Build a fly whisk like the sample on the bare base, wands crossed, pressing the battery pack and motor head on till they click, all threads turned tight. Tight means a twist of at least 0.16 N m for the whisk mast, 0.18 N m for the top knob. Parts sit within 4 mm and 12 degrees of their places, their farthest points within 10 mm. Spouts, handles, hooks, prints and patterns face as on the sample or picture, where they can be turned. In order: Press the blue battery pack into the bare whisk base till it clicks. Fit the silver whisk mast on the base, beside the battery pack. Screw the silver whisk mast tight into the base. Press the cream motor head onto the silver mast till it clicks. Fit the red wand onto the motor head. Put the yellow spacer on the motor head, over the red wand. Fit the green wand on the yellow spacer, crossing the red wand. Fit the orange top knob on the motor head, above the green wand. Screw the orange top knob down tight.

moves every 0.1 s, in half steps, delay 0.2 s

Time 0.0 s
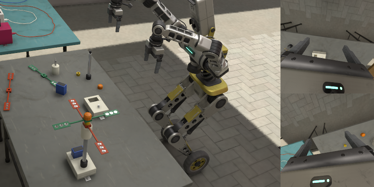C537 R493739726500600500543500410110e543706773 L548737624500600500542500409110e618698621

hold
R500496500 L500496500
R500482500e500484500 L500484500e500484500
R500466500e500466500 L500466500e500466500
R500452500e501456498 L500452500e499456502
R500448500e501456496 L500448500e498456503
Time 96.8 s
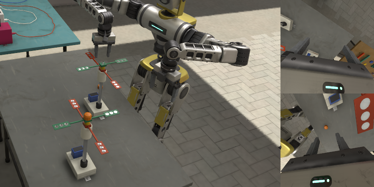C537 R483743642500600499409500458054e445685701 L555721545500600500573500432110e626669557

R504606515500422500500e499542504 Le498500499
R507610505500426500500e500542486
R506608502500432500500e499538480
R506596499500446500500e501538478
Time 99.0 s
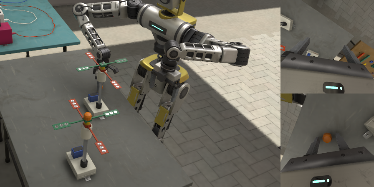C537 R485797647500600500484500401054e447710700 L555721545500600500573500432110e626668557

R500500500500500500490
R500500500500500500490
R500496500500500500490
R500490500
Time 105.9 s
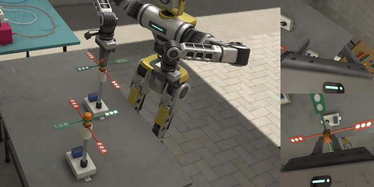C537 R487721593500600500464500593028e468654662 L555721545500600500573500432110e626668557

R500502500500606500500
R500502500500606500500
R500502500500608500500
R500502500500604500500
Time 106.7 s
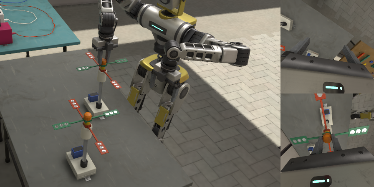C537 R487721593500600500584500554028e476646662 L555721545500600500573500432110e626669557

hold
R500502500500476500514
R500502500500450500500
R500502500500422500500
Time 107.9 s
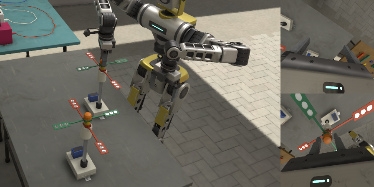C537 R487721593500600500459500591042e467655661 L555721545500600500573500432110e626668557

R500500500498390499500e487518501
R500500500498390499500
R500500500500390500500
R500500500500390500500
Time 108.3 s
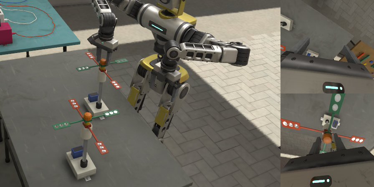C537 R487721593500600500409500543042e465658661 L555721545500600500573500432110e626668557

R500500500500390500500
R500500500500390500500
R500500500500390500500e494514498
R500500500500390500500
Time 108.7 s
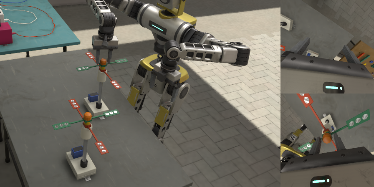C537 R487721593500600500407500464042e462663661 L555721545500600500573500432110e626668557

R500500500500390500500
R500500500500390500500
R500500500500390500500
R500500500500390500500
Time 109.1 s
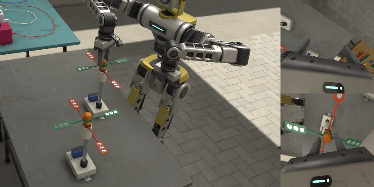C537 R487721593500600500462500408042e461667660 L555721545500600500573500432110e626668557

R500500500500390500500e497512498
R500500500500390500500
R500500500500390500500
R500500500500390500500
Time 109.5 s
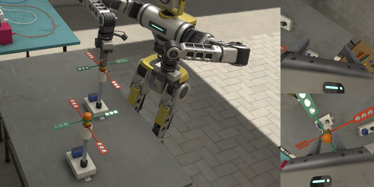C537 R487721593500600500540500408042e460671660 L555721545500600500573500432110e626668557

R500500500500392500500 L500500500500500500460
R500500500500412500500 L499502502502498501460
R500500500500440500460e500500500 L498504506502494504460
R500500500500488500460 L494510515503486510482
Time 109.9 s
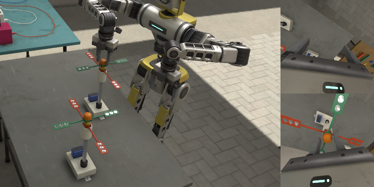C537 R487721593500600500595500469042e459675659 L555721545500600500574500432080e626668557

R500500500500534500462 L491516526504478515500
R500500500500574500500 L487524540508466523500
R500500500500598500500 L482530549512458528500
R500500500500608500500 L481534555517454532500
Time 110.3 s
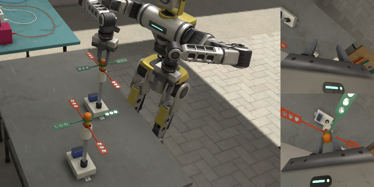C537 R487721593500600500593500462028e459674659 L554724549491600502581508442062e629670558

R500500500500610500500e505482503 L477536557521452532500
R500500500500610500500 L475534556526450533500
R500500500500610500500 L473532552527452531500
R500500500502610501500 L463526545531454529500
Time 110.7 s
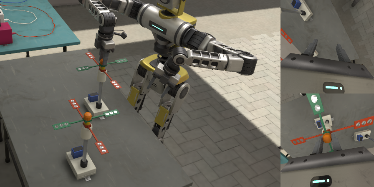C537 R487721593500600500539500408028e459671660 L549731561467594508591534475062e638679560

R500500500502610501500 L452522540535456530500
R500500500500610500500e508478503 L441520532538456529500
R500500500500610500500 L435516525538458529500e484512488
R500500500500610500500 L431512522541462529500
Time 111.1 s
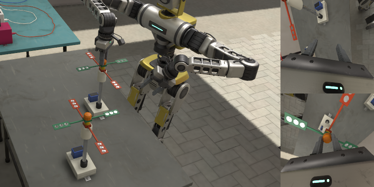C537 R487721593500600500451500413028e461667660 L538737571441580514580556521062e643687561

R500500500500612500500 L431512522544464528500
R500500500500612500500 L430512519546466528500
R500500500500606500500 L431510517547470526500
R500500500500590500500 L441508517543476523500
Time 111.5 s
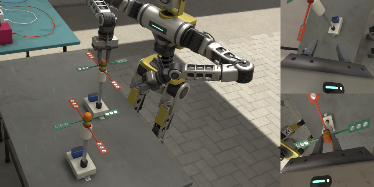C537 R487721593500600500406500466028e462664661 L526739575424563517561558554062e638688558

R500500500502576501500e512480501 L452508515536482518500
R500500500502568501500 L460506515531486515500
R500500500500566500500 L460504515531488515500
R499500502500570500500 L460502518536488515500
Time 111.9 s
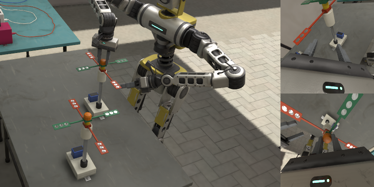C537 R487721593500600500404500529028e464660661 L514741579413545520542547578062e630693554

R499500502500572500500 L461502521537488517500
R500500500500580500500 L460500525541488519500
R500500500500594500500 L457498533545488520500
R500500500500604500500e520474499 L460496535545490520500
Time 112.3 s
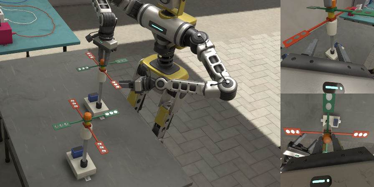C537 R487721593500600500437500578028e466657662 L504741584406526522529526592062e625715556

R500500500500608500500 L469496530538494515500
R500500500500610500500 L481496521526496511500
R500500500500610500500 L489498512514498508500
R500500500500610500500 Le498522516
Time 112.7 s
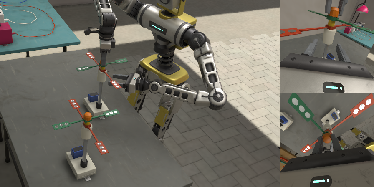C537 R487721593500600499500501600028e469653662 L498741590403510522523504597062e622731562

R500500500500610500500 L499498502502500501500
R500500500500598500500
R500500500500576500500
R500500500500548500500 L500502500
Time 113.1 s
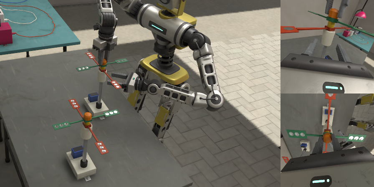C537 R487721593500600500572500570028e473648662 L497740591403507522522500598062e621737566

R500500500500522500500
hold
hold
R500500500500476500514
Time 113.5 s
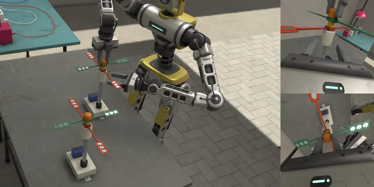C537 R487721593500600500589500545028e476645662 L497740591403507522522500598062e621737566

R500500500500450500500
R500500500500424500500e484514501
R500500500500402500500
R500500500500392500500
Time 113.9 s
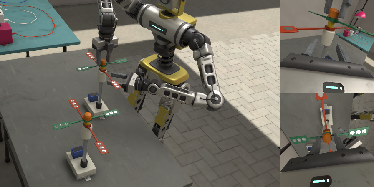C537 R487721593500600500576500565042e475646662 L497740591403507522522500598062e621737566

R500500500500390500500
R500500500500390500500
R500500500500390500500
R500500500500390500500
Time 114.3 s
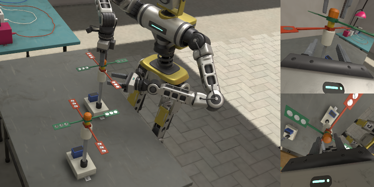C537 R487721593500600500507500600042e470651662 L497740591403507522522500598062e621737566

R500500500500390500500e486518500
R500500500500390500500
R500500500500390500500
R500502500500390500500
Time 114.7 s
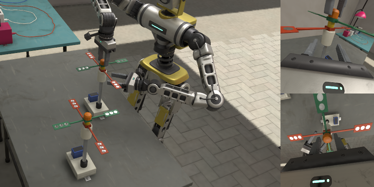C537 R487721593500600500433500574042e466657662 L497740591403507522522500598062e621737566

R500500500500390500500
R500500500500390500500
R500500500500390500500e493516500
R500500500500390500500
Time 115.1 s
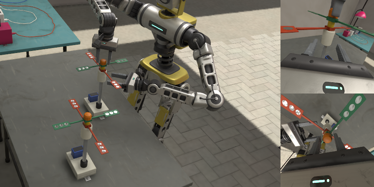C537 R487721593500600500400500503042e463662661 L497741591403507522522500598062e621737566

R500500500500390500500
R500500500498390499500 L494500501
R500502500500390500500 L489500502
R500500500500390500500e497512498 L480502503
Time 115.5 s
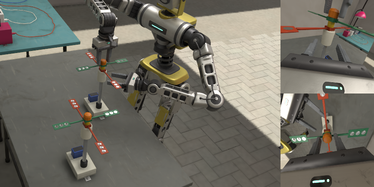C537 R487721593500600500429500430042e461665660 L497740591403507522522500598062e621737566

R500500500500390500500 L474502506
R500500500500390500500 L470502508
R500500500500390500500 L468502507
R500500500500390500500 L468504507
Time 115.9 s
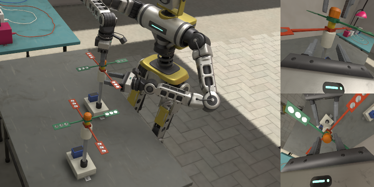C537 R487721593500600500501500400042e460669660 L492741592403507522522500598062e617739566

R500500500500390500500 L471502506
R499502502500390500500e498510496 L478502504
R500500500500394500500 L486502502501500498460
R500500500500412500500 L493502503501500498460
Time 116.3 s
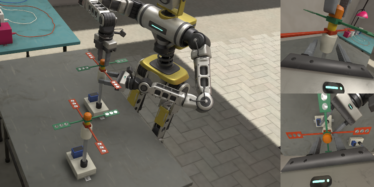C537 R487721593500600500573500432042e459673660 L486741594403507522522500598062e610743567

R500500500500436500500 L497500500500500500460
R500500500500464500500 L500500500500500500490
L500500500500500500490
L500500500500500500490
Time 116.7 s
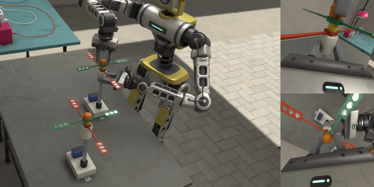C537 R487721593500600500599500483042e459675659 L485741594403507522522499598042e608743567

R500500500500502500460
R500500500500500500460
R500500500500500500463
hold
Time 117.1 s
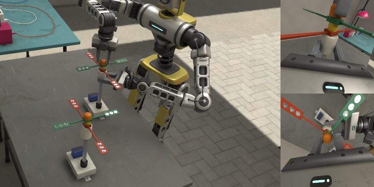C537 R487721593500600500599500485029e459675659 L485741594403507522522499598042e609743567

hold
hold
R500500500500522500500
R500500500500548500500
R500500500500578500500
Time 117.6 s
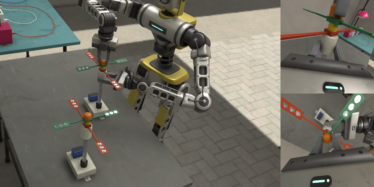C537 R487721593500600500599500483029e459675659 L485741594403507522522499598042e609743567

R500500500500598500500e503484502
R500500500500608500500
R500500500502610501500
R500500500502610501500
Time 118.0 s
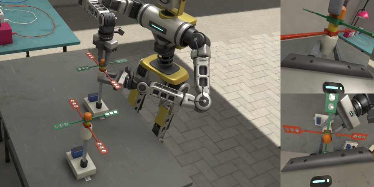C537 R487721593500600500572500431029e459673660 L485741594403507522522499598042e609743567

R500500500500610500500e505480503
R499500502500610500500
R499500502500610500500
R500500500502610501500
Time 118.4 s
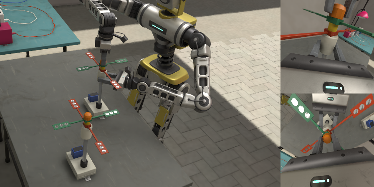C537 R487721593500600500490500401029e460669660 L485741594403507522522499598042e609743567

R500500500502610501500
R499500502502610501500e510478503
R499500502500610500500
R499500502500610500500
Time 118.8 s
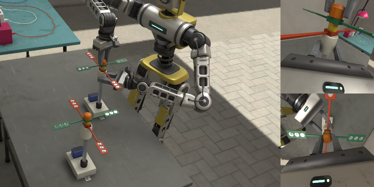C537 R487721593500600500428500431029e461667660 L485741594403507522522499598042e609743567

R499500502502610501500
R500500500502610501500
R502500501500610500500e513474502
R500500503500610500500
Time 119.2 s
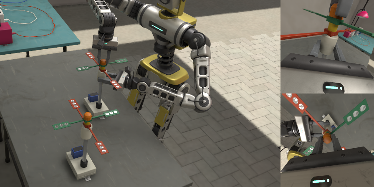C537 R487721593500600499400500504029e462663661 L485741594403507522522500598042e609743567

R502500501500610500500
R500500500501610498500
R500500500501610498500
R502500501500610500500e520472499
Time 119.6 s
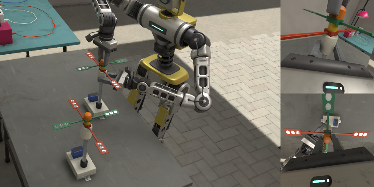C537 R487721593500600499434500575029e465658662 L485741594403507522522500598042e609743567

R502500501500610500500
R502500501500610500500
R500500500501610498500
R500500500501610498500
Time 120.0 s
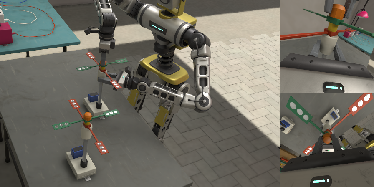C537 R487721593500600499509501600029e469653662 L485741594403507522522500598042e609743567

R500500500500608500500
R502500501500588500500
R500500500500564500500
R500500500500534500500
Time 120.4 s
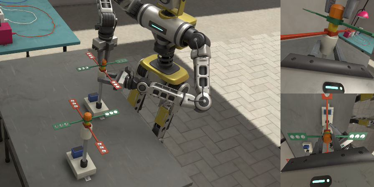C537 R487721593500600500577500564029e473648662 L485741594403507522522500598042e609743567

R500500500500512500500
hold
hold
R500500500500478500513
